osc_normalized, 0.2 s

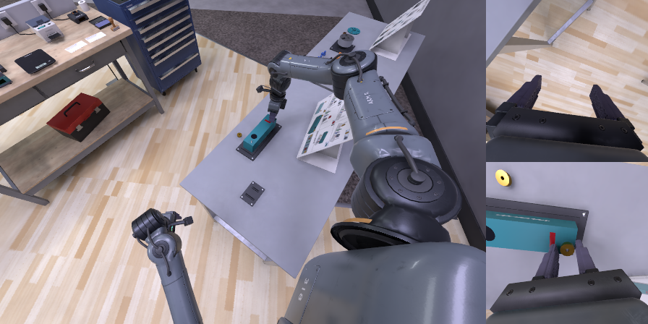R 397 -684 94, 0 1 -100, 19 -98 -1, 34. L 464 -8 62, -1 -5 -100, -56 83 -3, 94. Base. Camera 193 -55 813, 24 -40 -88, -86 -52 0

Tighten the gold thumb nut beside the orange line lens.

[0.003, -0.002, -0.002, -0.002, 0.003, 0.655, 0.28, 0.000, 0.000, 0.000, 0.000, 0.000, 0.000, -1.00, 0.000, 0.000, 0.000]
